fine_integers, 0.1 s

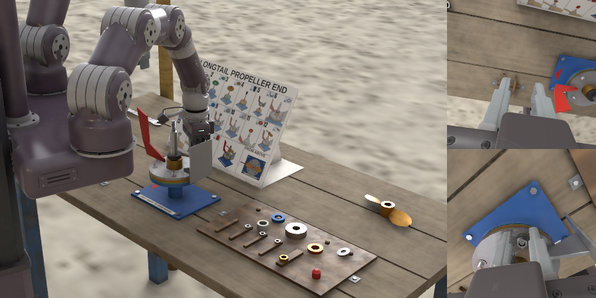R 430 123 108, 0 0 -100, -18 -98 0, 22. L 401 414 307, 0 0 -100, 26 -96 0, 30. Base. Camera -368 -1420 945, 45 79 -42, 87 -50 0
42963,12327,10819,-31271,2789,-29,2209,40095,41416,30726,31140,4157,32,3022,0,0,0

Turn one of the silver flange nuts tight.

42949,12611,10716,-31000,-4995,-1,2209,40127,41397,30710,31141,4158,25,3022,-4,-2,-1
